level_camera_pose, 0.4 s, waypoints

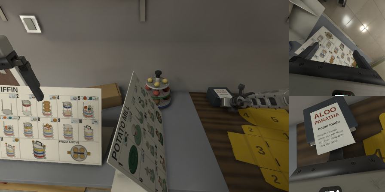R 473 494 589, 10 71 69, 99 0 -15, 0. L -291 167 211, 0 100 0, -91 0 -42, 110. Base. Head -25 36. Camera 520, 0 59 81, 100 0 0
R618623397510571569599500485000 L427542303500600500409500458110 B500500500 E500500

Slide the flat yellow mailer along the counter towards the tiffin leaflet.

R618623401510568573599500486000 E505497
